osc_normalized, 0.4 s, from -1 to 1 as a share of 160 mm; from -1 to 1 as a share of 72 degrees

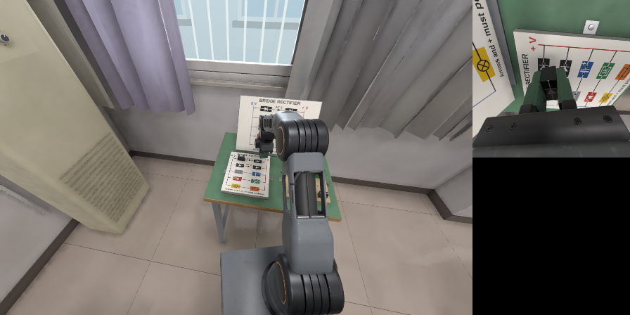R 595 -38 919, 0 0 -100, -100 1 0, 18. Base. Camera 19 158 1529, 68 -7 -73, -10 -99 0

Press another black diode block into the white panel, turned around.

[0.103, 0.098, -0.158, -0.001, -0.001, -0.175, 0.80, 0.000, 0.000, 0.000]
